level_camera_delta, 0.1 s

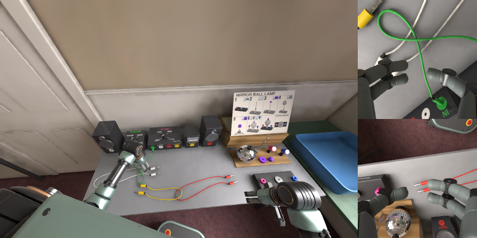R 351 639 136, 0 98 17, -100 0 1, 26, tips 0 -22 129, 12 21 130, -12 21 130. L -232 751 347, -3 99 11, -69 -10 72, 26, tips 0 22 130, 12 -21 131, -12 -21 131. Base. Camera 815, 0 70 71, 100 0 0

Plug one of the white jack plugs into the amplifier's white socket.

R500500500500500500499t500500500i500500500m500500500 L530503476505537507501t500500500i500500500m500500500 B500500500
